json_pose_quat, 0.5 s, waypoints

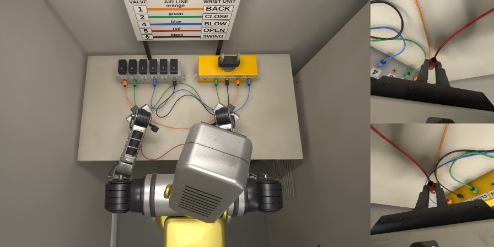R 416 -183 897, 36 -27 -89, 60 80 0, 17. L 410 252 898, 36 28 -89, -61 79 0, 17. Base. Camera 76 23 2001, 25 0 -97, 0 -100 0
{"right": {"position": [0.416, -0.183, 0.897], "rotation": [0.221, 0.306, 0.923, -0.074], "gripper": 0.017}, "left": {"position": [0.410, 0.252, 0.898], "rotation": [0.222, -0.312, 0.920, 0.077], "gripper": 0.017}, "base": [0.000, 0.000, 0.000]}

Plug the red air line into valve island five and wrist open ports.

{"right": {"position": [0.528, -0.072, 0.891], "rotation": [0.232, 0.024, 0.972, -0.008], "gripper": 0.000}, "left": {"position": [0.527, 0.124, 0.892], "rotation": [0.231, -0.028, 0.972, 0.004], "gripper": 0.000}}
